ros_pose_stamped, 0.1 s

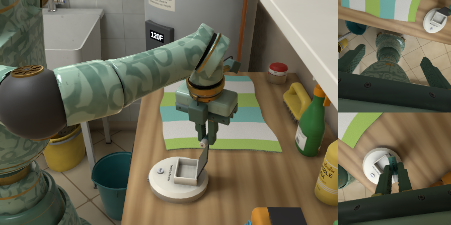R 575 -207 1015, 9 15 -98, 87 -48 1, 13. L 441 22 1280, 0 0 -100, 0 -100 0, 110. Camera 506 -796 1460, -2 84 -55, 100 2 0
right_pose: {position: {x: 0.5745, y: -0.2066, z: 1.0154}, orientation: {x: -0.858, y: -0.506, z: -0.078, w: 0.042}}
right_gripper: {position: 0.0129}
left_pose: {position: {x: 0.4413, y: 0.0216, z: 1.2801}, orientation: {x: 1.000, y: 0.001, z: -0.001, w: 0.000}}
left_gripper: {position: 0.1100}

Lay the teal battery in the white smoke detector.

right_pose: {position: {x: 0.5466, y: -0.2111, z: 1.0137}, orientation: {x: -0.790, y: -0.606, z: -0.068, w: 0.054}}
right_gripper: {position: 0.0082}
left_pose: {position: {x: 0.4409, y: 0.0215, z: 1.2803}, orientation: {x: 1.000, y: 0.001, z: 0.000, w: 0.000}}
